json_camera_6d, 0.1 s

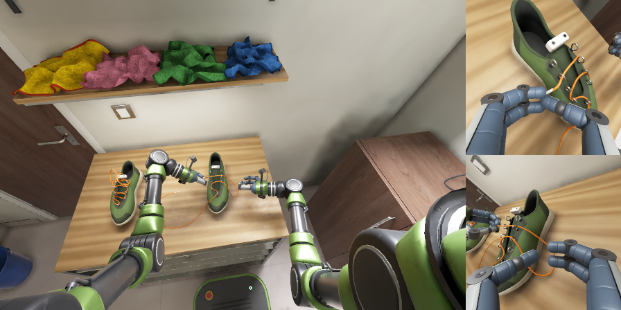R 45 123 915, -67 -14 73, 74 -17 65, 11, tips 0 -15 129, 12 14 130, -12 13 131. L -144 116 921, 46 29 84, 76 37 -54, 0, tips 0 4 128, 12 -5 131, -12 -4 130. Base. Camera 1785, 0 -60 -80
{"right": {"position": [0.045, 0.123, 0.915], "rotation": [-0.028, -0.976, -0.217, 0.742, -0.166, 0.649], "gripper": 0.011, "thumb": [0.000, -0.015, 0.129], "index": [0.012, 0.014, 0.130], "middle": [-0.012, 0.013, 0.131]}, "left": {"position": [-0.144, 0.116, 0.921], "rotation": [0.467, -0.883, 0.047, 0.758, 0.372, -0.535], "gripper": 0.000, "thumb": [0.000, 0.004, 0.128], "index": [0.012, -0.005, 0.131], "middle": [-0.012, -0.004, 0.130]}, "base": [0.000, 0.000, 0.000]}

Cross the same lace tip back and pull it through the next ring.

{"right": {"position": [0.044, 0.123, 0.914], "rotation": [-0.028, -0.976, -0.217, 0.743, -0.166, 0.649], "gripper": 0.011, "thumb": [0.000, -0.014, 0.129], "index": [0.012, 0.014, 0.130], "middle": [-0.012, 0.013, 0.130]}, "left": {"position": [-0.161, 0.119, 0.914], "rotation": [0.462, -0.887, 0.013, 0.770, 0.394, -0.501], "gripper": 0.000, "thumb": [0.000, 0.002, 0.127], "index": [0.012, -0.003, 0.129], "middle": [-0.012, -0.002, 0.129]}, "base": [0.000, 0.000, 0.000]}
